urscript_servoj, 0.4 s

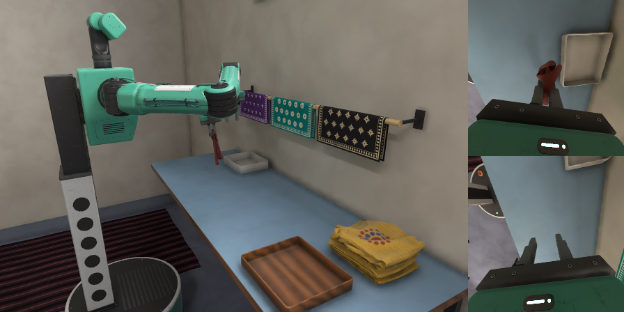R joints 89 49 -77 110 -86 101 -29, 545 -228 364, 1 1 -100, 100 1 1, 40. L joints 78 30 -86 104 71 -88 151, 578 81 217, 15 -1 -99, 96 -23 14, 11. Torso joints 737. Base. Camera -67 -1464 637, 42 85 -31, 89 -45 -3
servoj([1.5580, 0.8524, -1.3478, 1.9215, -1.5080, 1.7592, -0.5032]) # right
rq_move(162) # right
servoj([1.3621, 0.5241, -1.5009, 1.8159, 1.2454, -1.5278, 2.6276]) # left
rq_move(230) # left
set_torso([0.737])
set_base([0.000, 0.000, 0.0000])

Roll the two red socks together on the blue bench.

servoj([1.5582, 0.8524, -1.3477, 1.9224, -1.5077, 1.7592, -0.5024]) # right
servoj([1.3485, 0.5051, -1.4778, 1.7661, 1.2143, -1.5331, 2.7803]) # left
rq_move(237) # left
set_base([0.000, 0.000, 0.0001])
